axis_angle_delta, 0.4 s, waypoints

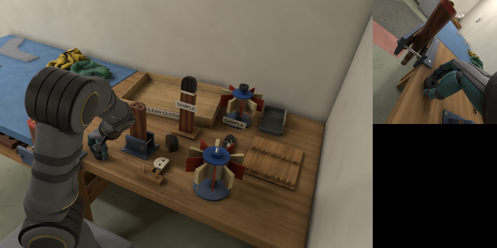R 362 159 17, 0 0 -100, 23 97 0, 31, tips 13 16 105, 17 60 105, 3 60 106. Base. Camera -150 -354 636, 75 32 -58, 44 -90 6

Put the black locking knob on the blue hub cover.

position: 0.0 0.0 0.9; rotation: -0.44 -0.56 0.70 0.1; gripper: 1.4; thumb: 0.0 1.1 -0.2; index: 0.0 -0.6 -0.1; middle: 0.0 -0.3 0.0
base: 0.0 0.0 0.0
